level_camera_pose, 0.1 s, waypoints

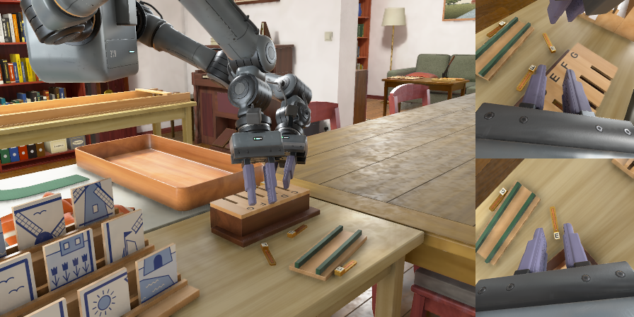R 39 293 789, 8 87 -49, -98 0 -17, 27. L 80 302 920, -25 50 -83, -96 0 29, 27. Base. Camera 398, -1 26 96, 100 2 0
R510573447508587451402500483027 L520576480475550417404500529027 B500500500

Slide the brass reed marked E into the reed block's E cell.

R510573447508587451402500483019 B500499500
